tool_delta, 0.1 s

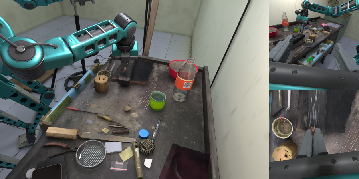R -15 379 617, 2 94 34, 100 -4 7, 7. L -259 219 988, 34 7 -94, -94 7 -34, 94. Camera 466, 4 63 78, 100 -7 0

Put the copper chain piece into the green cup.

R485518477488491497493 L500500500
